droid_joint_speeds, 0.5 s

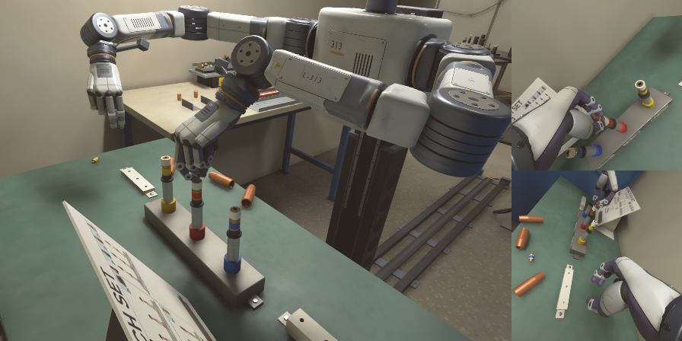R joints 93 62 -95 76 124 -69 -62, 584 -349 172, -1 0 -100, 34 94 0, 30, tips 15 24 124, 24 69 125, 6 69 125, -10 40 66, -21 39 59. L joints 86 25 -83 102 54 -82 67, 575 11 186, -1 0 -100, -98 18 1, 3, tips 16 -38 124, 24 -56 125, 7 -56 125, -10 -40 64, -21 -39 57. Torso joints 689. Base. Camera 879 488 502, -60 -64 -48, -75 66 7

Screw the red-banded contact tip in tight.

[0.00, 0.00, 0.00, 0.01, 0.00, 0.00, 0.00, 0.69, 0.000, 0.000, 0.000, 0.000, 0.000, 0.000, 0.000, 0.000, 0.000, 0.000, 0.000, 0.000, 0.000, 0.000, 0.000, -0.13, 0.13, 0.20, -0.40, 1.13, 0.54, -2.42, 1.00, -0.003, 0.001, 0.001, 0.000, 0.000, 0.000, 0.000, 0.000, 0.000, 0.000, 0.000, -0.010, 0.000, 0.000, -0.007, 0.000, 0.000, 0.000, 0.000]
